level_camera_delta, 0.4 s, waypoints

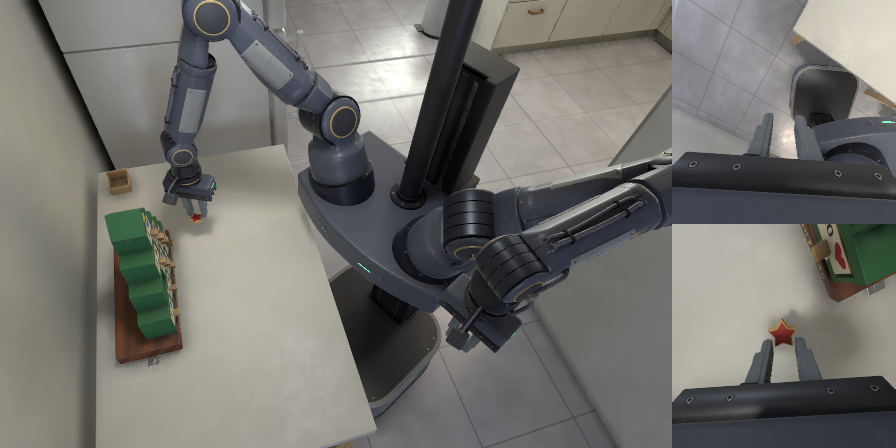R -293 933 728, 0 100 -1, -99 1 12, 25. L 259 718 312, 0 100 0, -68 0 73, 25. Base. Camera 1012, 5 80 60, 100 -7 0

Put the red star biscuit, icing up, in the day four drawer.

R367500577501471500498 L500500500500500500500 B500500500
